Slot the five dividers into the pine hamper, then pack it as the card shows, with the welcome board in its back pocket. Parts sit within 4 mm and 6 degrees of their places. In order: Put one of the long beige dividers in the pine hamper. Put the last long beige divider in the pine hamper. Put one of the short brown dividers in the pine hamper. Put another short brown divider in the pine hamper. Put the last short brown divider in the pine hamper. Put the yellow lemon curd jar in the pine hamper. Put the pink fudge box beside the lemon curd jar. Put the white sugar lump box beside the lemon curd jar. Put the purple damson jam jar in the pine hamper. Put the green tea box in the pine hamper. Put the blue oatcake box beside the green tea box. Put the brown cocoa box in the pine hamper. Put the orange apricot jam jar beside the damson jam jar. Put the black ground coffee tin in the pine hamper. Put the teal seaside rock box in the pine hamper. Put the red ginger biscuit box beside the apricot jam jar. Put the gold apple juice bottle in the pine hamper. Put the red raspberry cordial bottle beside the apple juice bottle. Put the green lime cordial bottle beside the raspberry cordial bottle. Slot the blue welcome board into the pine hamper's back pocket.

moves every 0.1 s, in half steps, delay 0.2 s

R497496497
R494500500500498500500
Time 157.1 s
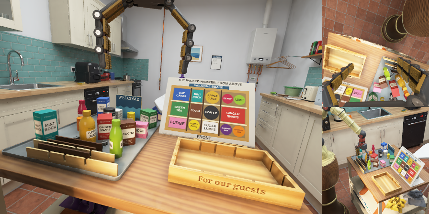C513 R493499325501600500401501485132e431362274

R491504502500494500460
R481512506500484500460
R471520509500474500460
R463526513500468500460
R459530516502466499460
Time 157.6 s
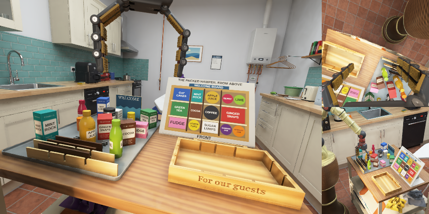C513 R490502326500600500403500474125e431363275

R459532516502464499460
R458532515501462502460
R458532515501462502460
R459530516500464500460
R457530518500464500460
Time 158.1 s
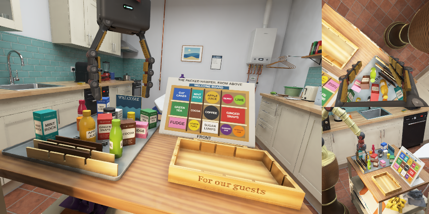C513 R479511331500600500418500443081e431365280

R456532516501464502460
R459532516501464502460
R459532516501464502464
R458532515501462502500
R458532515502462499500
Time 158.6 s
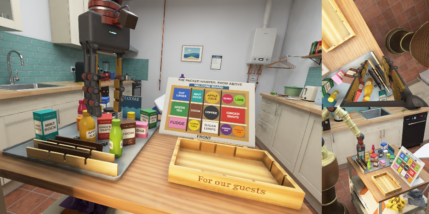C513 R468521337500600499441500419035e430368287

R459532516502464499500
R459534516501464502500
R463538515501466502500
R466544513501470502500
R475554508500480500500
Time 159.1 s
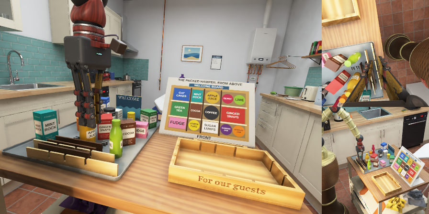C513 R458531342500600500471500404018e429373295

R486562502502488499500
R494560500
R497554497
R497538497
R497522497
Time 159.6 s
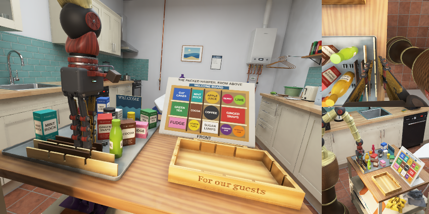C513 R455547343501600500482500402018e433383306

R499506498
hold
hold
hold
hold
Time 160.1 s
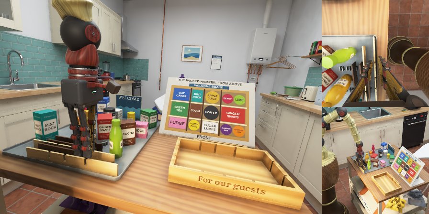C513 R455550343501600500482500402018e434385308

hold
R497494497
hold
R497494497
hold
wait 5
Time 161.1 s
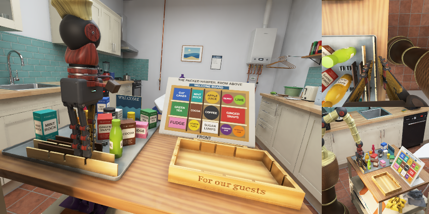C513 R454550343501600500482500402018e434385307

R499500498
R498506501
R498518501
R498530501501500502500
R497534500
R499530498500500500482
R499520498
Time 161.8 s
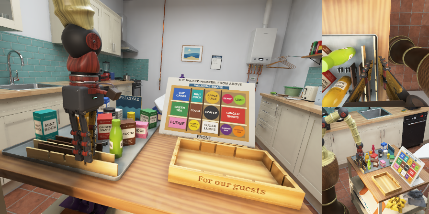C513 R454556344500600500482500402018e437390311

R497510497
hold
hold
hold
hold
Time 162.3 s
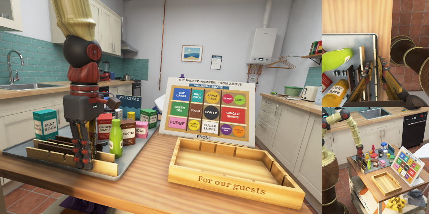C513 R454559344500600500482500402009e437392313

hold
R499490498
R500480497
R502458496500498500500
R508436494500496500500
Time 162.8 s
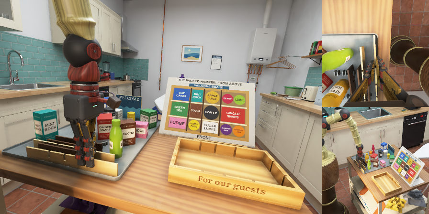C513 R455558344500600500482500402004e437391312

R522420489500492500500
R537414482500486500500
R550414479500482500500
R559420477498480501500
R565438474498476501500
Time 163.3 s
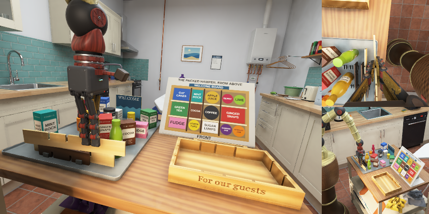C513 R462538341501600501491501400004e434378298

R569460473499474498500
R565488474499476498500
R556510476499480498500
R538516483499486498500
R519510492500492500500
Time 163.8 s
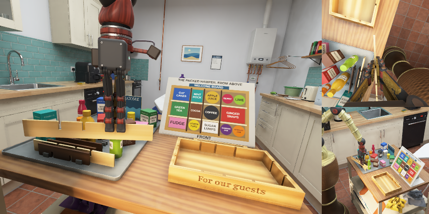C513 R479531335500600501512501401004e440375291

R505502496
hold
hold
hold
B500500499
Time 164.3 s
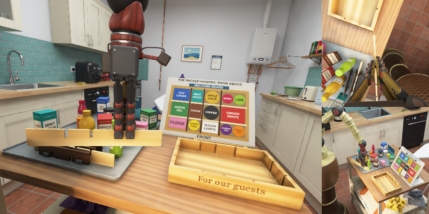C513 R482533334500600501516501401004e442376292

B503498491
B509495476
B516492460
R501500502500500500500 B521489446
B524487436
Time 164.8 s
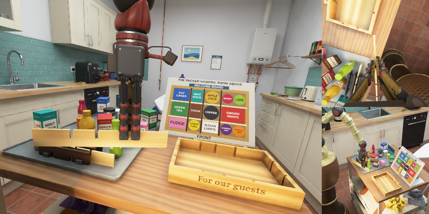C513 R489532332500600501509501400004e447377293

B525486432
R498494494 B525486433
B523487438
B519490449
B514493463
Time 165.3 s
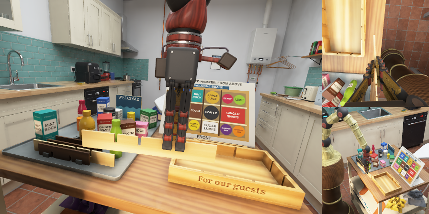C513 R515533322500600501486501401004e464376293

B508496480
hold
hold
hold
hold
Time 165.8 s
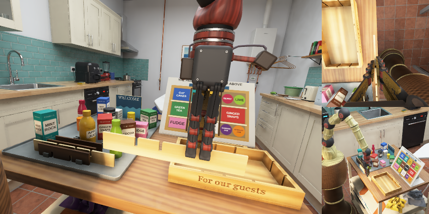C513 R521533317500600501478501402004e468376293

hold
R510500505
R522500513
R543502526
R566506538
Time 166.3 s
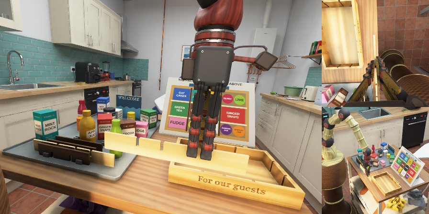C513 R523533319500600500479500402004e470378294

R581508547
R588510551
R589510553
R586510553
R585514551502498496500
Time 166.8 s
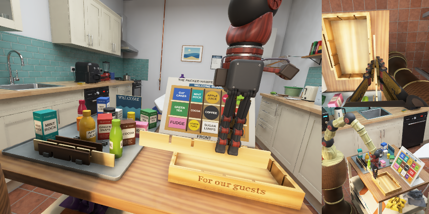C513 R545536332499600500479500402004e483389301

R580522548
R564528538
R545530525
R523522512
R507510505
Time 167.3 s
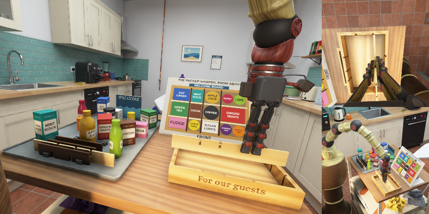C513 R564543344500600500479500402004e495403308

hold
R496496498500500500500
hold
hold
hold
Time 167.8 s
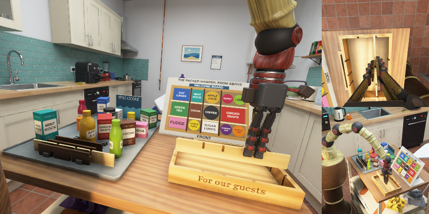C513 R565545345501600500479501402004e496405309

hold
R496496498
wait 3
R497498497
R496500495
R496502493
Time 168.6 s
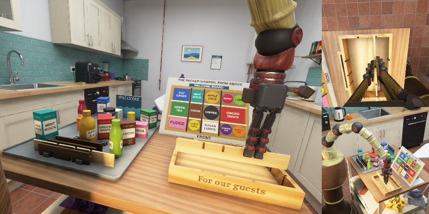C513 R566545345501600500479500402004e496405309

R496502493
R496502493
R496502493498500501500
R496502493
R497504497
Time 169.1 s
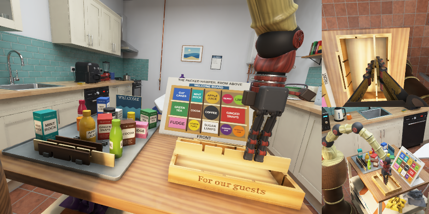C513 R565547343500600500479500402004e496406308

R497506497
R497504500
R498500501
hold
R498500504
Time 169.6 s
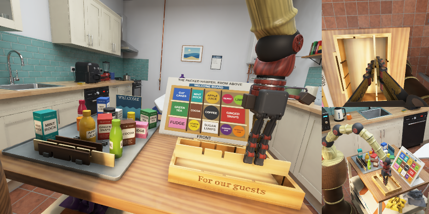C513 R565549343500600499479499402004e497407309

R500500506
R500500506
R500498503
R497498500
R496500495
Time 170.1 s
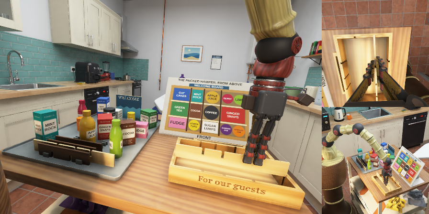C513 R566549344500600499479499402004e497408309

R496502495
R498506494
R497506497
hold
hold
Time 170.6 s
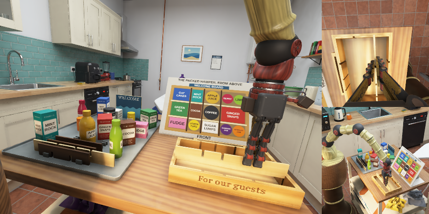C513 R565551344500600500479500402004e498409309

hold
hold
hold
R496494495
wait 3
R497498497
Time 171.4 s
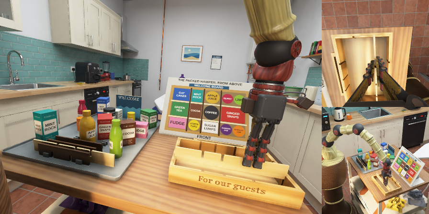C513 R565551343500600500479500402004e498409309

R497502497500500500500
R497506497
R497508497
R497508497
R497508497
R497506497
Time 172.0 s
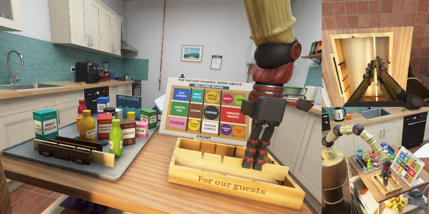C513 R565553343500600500479500402004e498411309

R497506497
R496508498
R495508497
R497508497
R497508497
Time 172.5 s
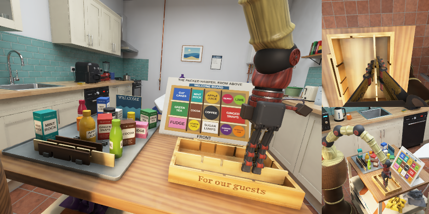C513 R565556343500600500479500402004e499412310

R497506497500500500514
hold
hold
hold
hold
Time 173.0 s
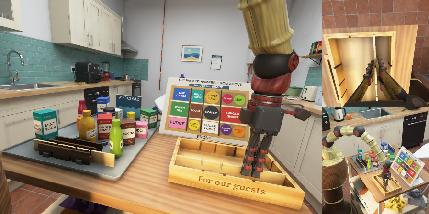C513 R565558343500600500479500402007e500414310

R497496500
hold
hold
R496488498
R496478498
R492458499
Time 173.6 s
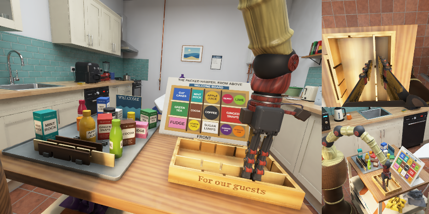C513 R565558343500600500479500402020e500413310

R482444500
R459440504
R430450504498500501497
R410462508
R398470510
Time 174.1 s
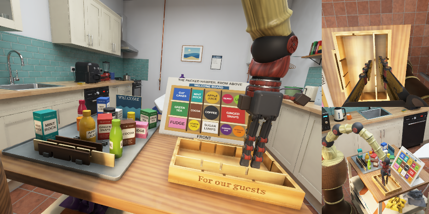C513 R559547344500600500479500402020e492402309

R393474509
R394474508
R394474508
R393476509
R393476509
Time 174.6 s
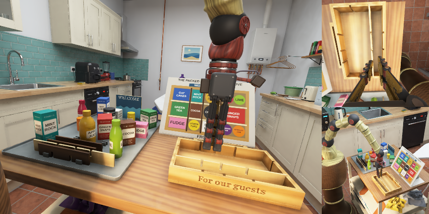C513 R532540346501600500479500402017e476388310

R393476509
R393474509
R393476509
R394474508500500500500
R394476508
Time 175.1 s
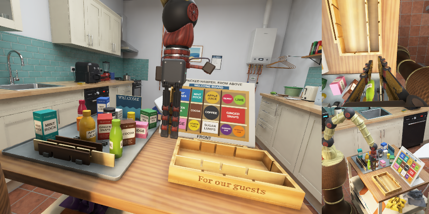C513 R504534349501600500479500402017e459378309

R393476509
R394480511
R398492510
R403506509
R421522506
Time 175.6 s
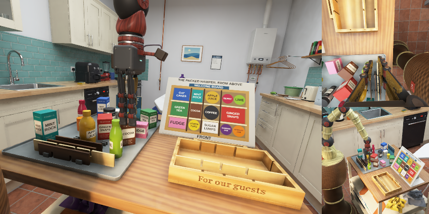C513 R476529351502600500479500402017e442371308

R444528505
R471524503
R490512501
R499504498
hold
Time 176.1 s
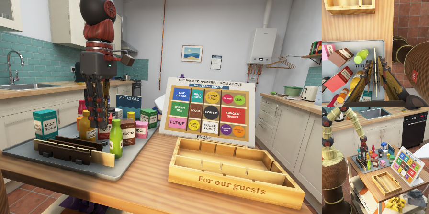C513 R460535353501600499479500402017e438373312

hold
hold
hold
hold
R502498499
R503498500
